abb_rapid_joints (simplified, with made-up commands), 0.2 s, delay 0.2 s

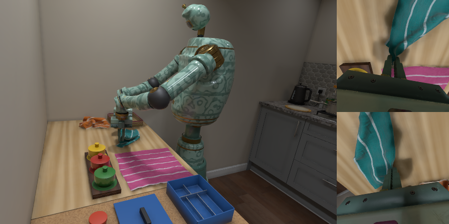R joints 46 10 -67 72 74 -103 -7, 445 -47 62, 1 0 -100, 100 7 1, 2. L joints 54 26 -82 83 84 -91 -2, 435 130 60, 0 -1 -100, -100 -6 0, 8. Torso joints 452. Base. Camera 351 1169 537, -15 -95 -28, -99 12 10
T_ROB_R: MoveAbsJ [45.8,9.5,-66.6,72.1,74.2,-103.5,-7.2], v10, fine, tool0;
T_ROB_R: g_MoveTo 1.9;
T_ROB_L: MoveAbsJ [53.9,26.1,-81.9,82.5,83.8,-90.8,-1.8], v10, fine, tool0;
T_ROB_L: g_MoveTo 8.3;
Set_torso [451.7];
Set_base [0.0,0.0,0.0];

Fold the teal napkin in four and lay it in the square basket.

T_ROB_R: MoveAbsJ [48.2,10.9,-65.4,77.4,80.5,-111.3,-1.1], v150, fine, tool0;
T_ROB_R: g_MoveTo 0.0;
T_ROB_L: MoveAbsJ [57.1,28.3,-81.5,88.3,88.5,-96.0,2.8], v150, fine, tool0;
T_ROB_L: g_MoveTo 0.2;
Set_base [-0.1,0.0,0.0];
